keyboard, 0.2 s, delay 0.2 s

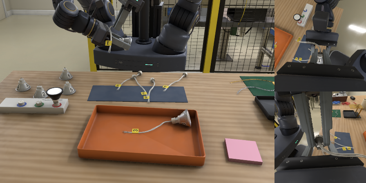R -44 311 922, 84 50 21, 24 0 -97, 48. L -68 244 915, -46 88 -13, -25 1 97, 16. Camera 450, 0 48 88, 100 0 0

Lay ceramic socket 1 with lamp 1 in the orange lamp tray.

R> d2 r4 w1 x10 L> a2 f6 s1 x16
